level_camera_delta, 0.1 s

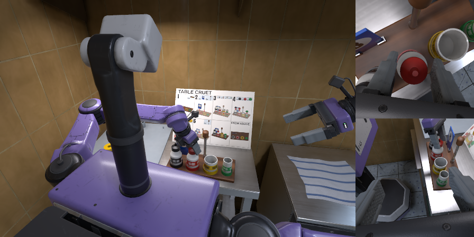R 321 308 476, -81 53 25, 24 -11 97, 94. L 51 528 680, 34 91 25, 59 0 -81, 49. Base. Camera 648, -2 48 87, 100 3 0

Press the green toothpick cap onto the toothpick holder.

R500500500 L500483501 B500500500
